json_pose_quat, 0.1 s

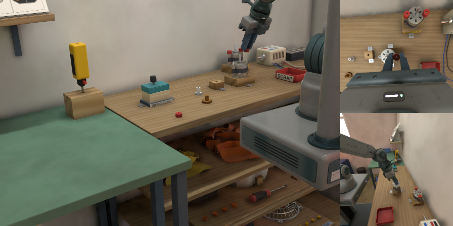R 510 -80 936, 42 4 -91, 10 -99 0, 19. Camera -677 889 1252, 83 -44 -35, -48 -87 -4
{"arm": {"position": [0.510, -0.080, 0.936], "rotation": [0.010, -0.975, -0.051, -0.216], "gripper": 0.019}}

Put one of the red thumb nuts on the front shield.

{"arm": {"position": [0.510, -0.080, 0.934], "gripper": 0.000}}
